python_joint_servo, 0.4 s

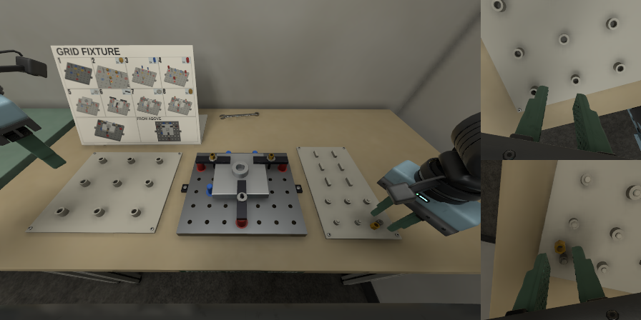R joints 142 76 -104 138 99 -91 -55, 350 -310 49, -1 0 -100, 89 45 -1, 26. L joints 138 71 -82 114 105 -109 16, 425 365 159, 0 0 -100, -51 -86 0, 29. Torso joints 342. Base. Head 0 48. Camera 214 0 384, 67 0 -74, 0 -100 0
right.servo_j([2.483, 1.322, -1.807, 2.412, 1.724, -1.586, -0.954])
right.gripper.move(0.026)
left.servo_j([2.407, 1.233, -1.430, 1.997, 1.841, -1.897, 0.286])
left.gripper.move(0.029)
torso.move(0.342)
base.move(0.000, 0.000, 0.000)
head.move(-0.002, 0.838)

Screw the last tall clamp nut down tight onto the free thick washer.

right.servo_j([2.458, 1.329, -1.819, 2.415, 1.692, -1.567, -0.916])
right.gripper.move(0.021)
head.move(-0.005, 0.837)
